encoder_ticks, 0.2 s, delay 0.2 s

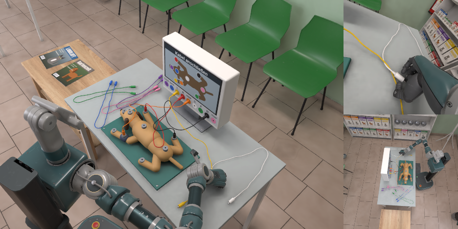R joints 110 99 -125 117 -134 58 -100, 438 -451 -5, 11 13 -99, 73 -69 -1, 14, tips 18 27 105, 18 67 107, 6 43 74, -10 40 66, -22 39 59. Torso joints 576. Base. Camera -258 -639 1209, 58 34 -74, 51 -86 0
3305,3170,628,3383,525,2707,915,14,18,27,105,18,67,107,6,43,74,-10,40,66,-22,39,59,576,0,0,2048

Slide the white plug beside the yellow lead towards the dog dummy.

3302,3168,622,3381,519,2704,921,11,17,26,106,19,59,108,6,43,74,-10,40,65,-21,40,59,576,0,0,2048
